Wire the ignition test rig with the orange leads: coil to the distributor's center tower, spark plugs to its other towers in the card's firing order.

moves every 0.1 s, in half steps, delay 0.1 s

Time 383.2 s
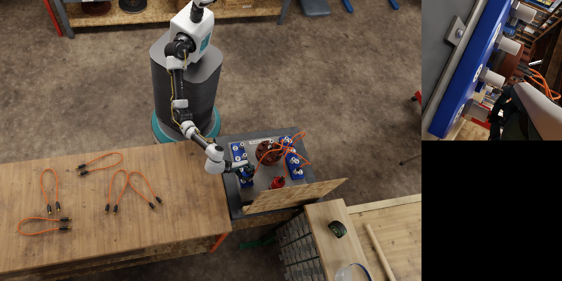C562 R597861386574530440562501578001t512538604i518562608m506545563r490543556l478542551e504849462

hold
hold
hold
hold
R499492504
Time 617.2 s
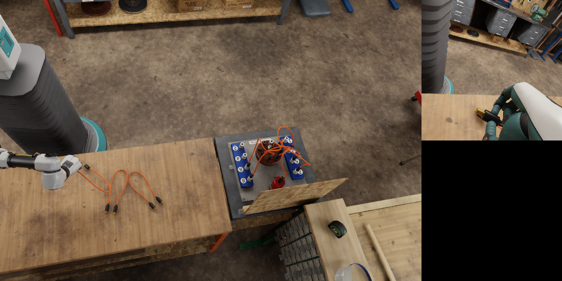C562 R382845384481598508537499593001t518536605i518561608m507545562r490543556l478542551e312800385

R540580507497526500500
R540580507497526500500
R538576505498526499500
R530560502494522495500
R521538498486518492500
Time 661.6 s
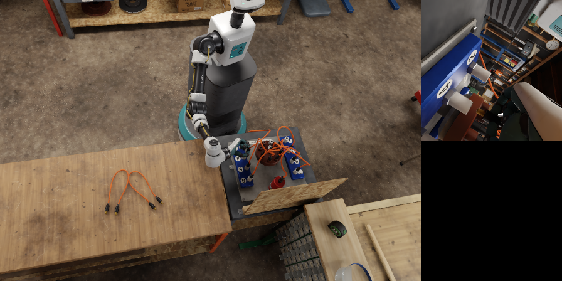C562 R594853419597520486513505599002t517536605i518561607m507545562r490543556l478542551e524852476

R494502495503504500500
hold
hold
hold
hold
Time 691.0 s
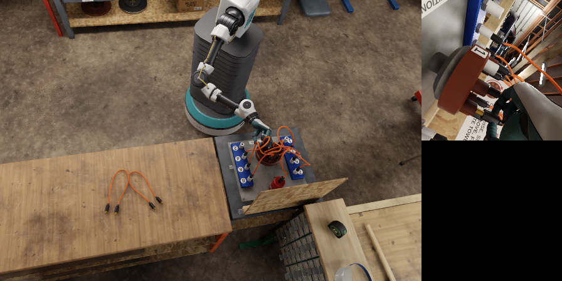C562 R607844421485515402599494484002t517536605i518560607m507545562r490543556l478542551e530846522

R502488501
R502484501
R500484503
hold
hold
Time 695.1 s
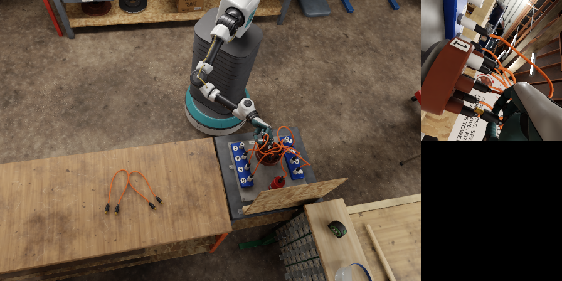C562 R607839421486514402597484484002t518536605i518560607m507545562r490543556l478542551e528843521

R502506504501500518500
R500508503500500510500t505526484i508470473
hold
hold
hold
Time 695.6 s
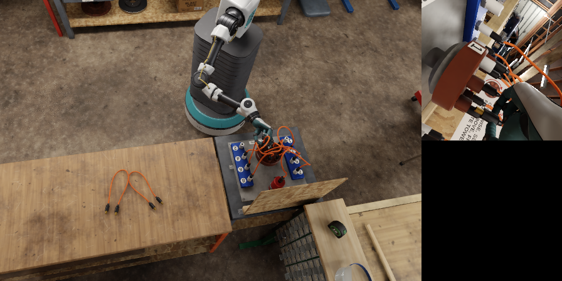C562 R607842421484513402599498484002t518535605i518560606m507545562r490543556l478542551e531846522

hold
R499500502500500503500t504528482i508471475
R500506500
R500508500
R500508500
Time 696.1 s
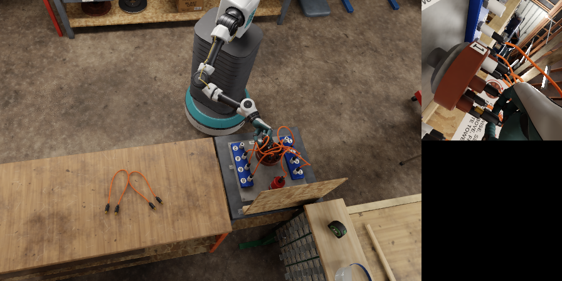C562 R607842421484513402599499484002t519535606i518559606m507545562r490543556l478542551e531847522

R499508502
R500508503
hold
hold
hold
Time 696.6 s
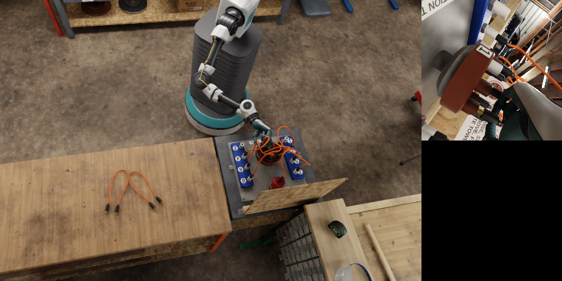C562 R607845421484513402599499484002t518535606i518559606m507545562r490543556l478542551e532849523

R499506502498500499500
R498512503497500498500
R498516503
R497518500
hold
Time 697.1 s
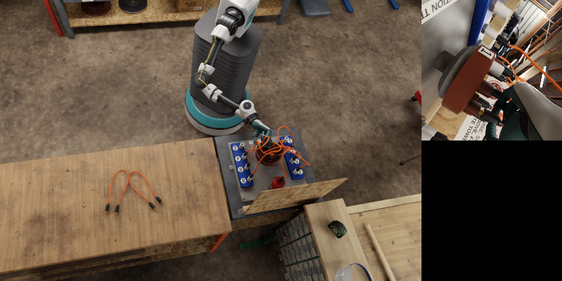C562 R607846421484511402599498484002t518535606i518560606m507545562r490543556l478542551e531849523

hold
R498516499503502500500
R498522499504502501500
R498528499
R497530498t506528478i507470478
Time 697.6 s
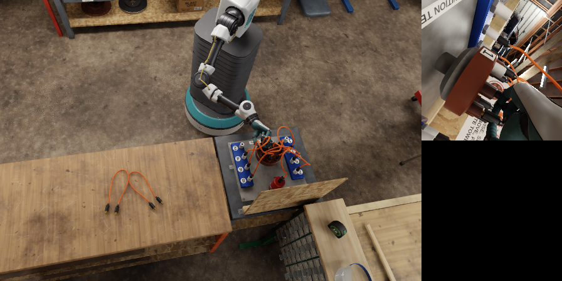C562 R607847421484512402599498484002t516536605i518560606m507545562r490543556l478542551e532850523

hold
hold
hold
Rt509526480
hold
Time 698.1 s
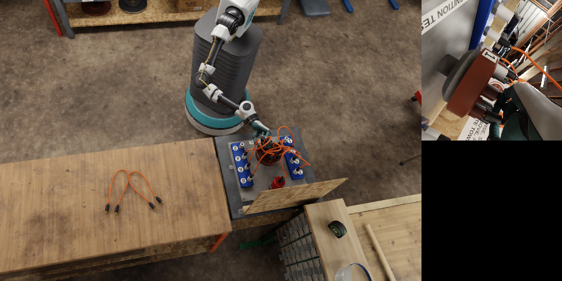C562 R607848421485512402599497484000t513538604i518562606m507545562r490543556l478542551e532850524

R495526496
R495530496503502502500
R494534495
R494536495
R494538495
hold
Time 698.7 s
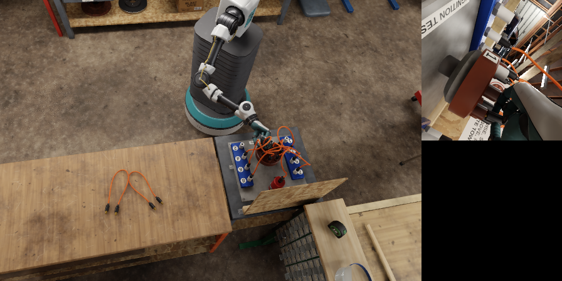C562 R607850421484514402599497484000t513539603i518563607m507545562r490543556l478542551e533851524

Rt509524482i508468476
hold
hold
R498508499
R499500502500500500500
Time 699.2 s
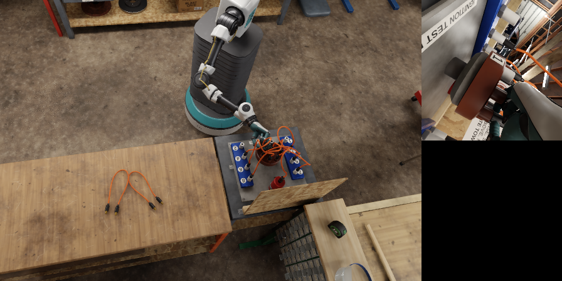C562 R606851421484513402599498484000t514539603i518563607m507545562r490543556l478542551e532852524

R499492504
R501484506497500500500
R501484506
R502484507
hold
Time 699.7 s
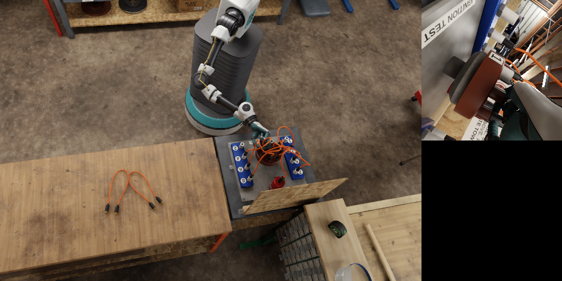C562 R606850421484513402599498484000t516538603i518562607m507545562r490543556l478542551e531850524

hold
hold
R499492504t502514492i504481490
R500496503t499500500i500499500
Rt500498500i500502500
R503496502t500497501i500504500
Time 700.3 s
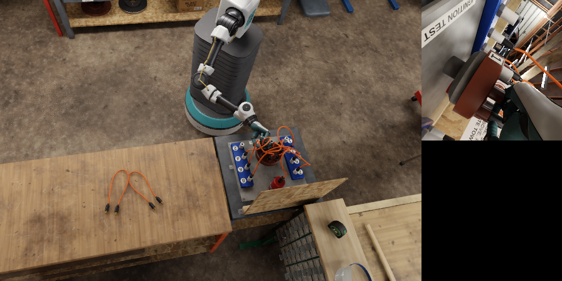C562 R607850421484512402599498484003t517536604i518562608m507545562r490543556l478542551e531850524

R505496511t499492500i499507499m500499503r500499502l500499501
R506496522t499489501m500499506r500496503l500498504
R506490536t500491502i500503500m500500507r500499505l500499503
R505486544t500496501m500500506r500499503l501499505
R506480546t501500501i500499500m499500505r500501505l501499504
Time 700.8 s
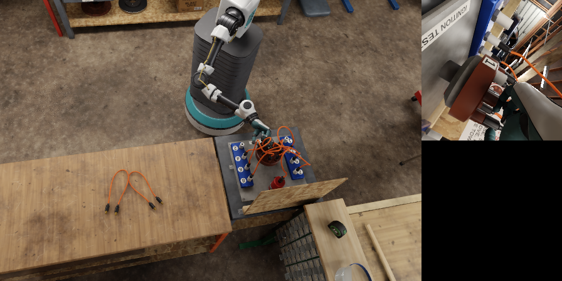C562 R608849426484512402599497484017t517524606i517570607m507544569r490541560l478540554e528849524

R505480544m499499504l501499504
R504486528l500500502
Rm500500502r500500502l500500501
Rl500500501
hold
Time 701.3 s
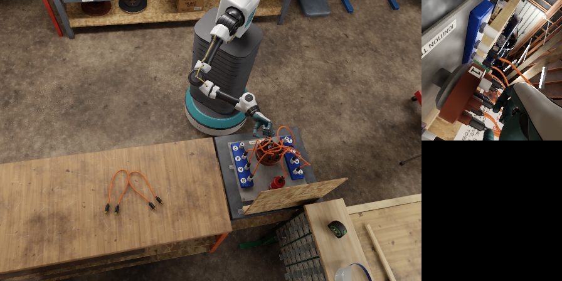C562 R609846433484513402599497484016t517525606i517569607m506543574r490541564l478539559e525845524

Rr500499501
R502494511t498488503i498512503
R504492528t498484511i498520516
R508490553t498482515i498515515
R513490581t499489512i500507509
